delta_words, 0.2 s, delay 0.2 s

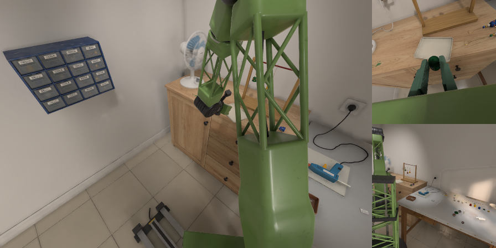R 234 520 717, 59 52 62, 72 0 -69, 24. Base. Head 5 42. Camera 1462, 0 67 74, 100 0 0

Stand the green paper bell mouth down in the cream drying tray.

R right 46 down 45 away 58 tipaway 0 close 2 B500500500 E501500
